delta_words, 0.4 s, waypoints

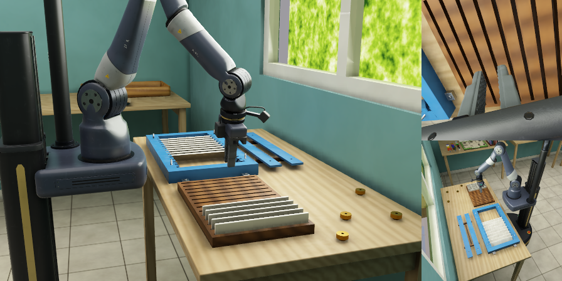R 51 358 1195, -5 98 18, 26 19 -95, 18. Base. Camera 448, 0 24 97, 100 0 0

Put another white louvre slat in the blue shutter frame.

R right 33 up 1 near 123 tipnear 11 tipright 3 B500500500
